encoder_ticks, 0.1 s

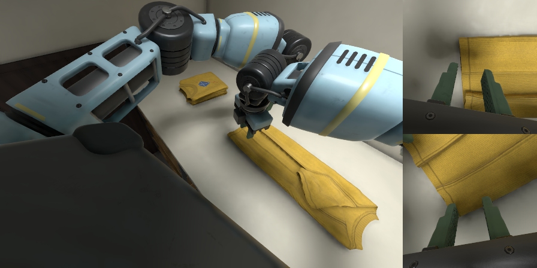R joints 132 -5 -98 79 -91 85 -61, 512 96 83, 20 -6 -98, -57 -82 -7, 34. L joints 134 12 -110 58 -71 81 13, 645 101 74, -1 0 -100, -50 -86 1, 34. Torso joints 316. Base. Head 38 53. Camera 201 45 428, 48 37 -80, 61 -79 0
3553,1988,932,2948,1013,3015,1359,34,3573,2179,793,2713,1244,2970,2197,34,316,0,0,2048,2478,2651

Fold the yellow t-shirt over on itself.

3548,1963,925,2921,1003,3009,1283,34,3567,2169,790,2701,1246,2965,2251,34,316,0,0,2048,2478,2651
